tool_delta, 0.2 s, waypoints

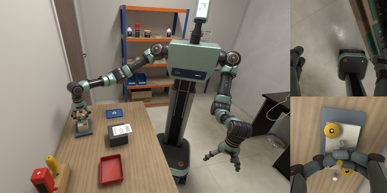R -392 643 733, 0 100 0, -85 0 -53, 0, tips 0 -11 129, 12 -2 126, -12 11 131. L 418 639 436, 0 100 0, -96 0 28, 126, tips 0 75 145, 12 -74 147, -12 -74 147. Base. Camera 724, 3 52 86, 100 -5 0

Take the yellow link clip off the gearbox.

R500501492500500500500t500513492i500497498m500484491 L500500500500500500500 B500500500
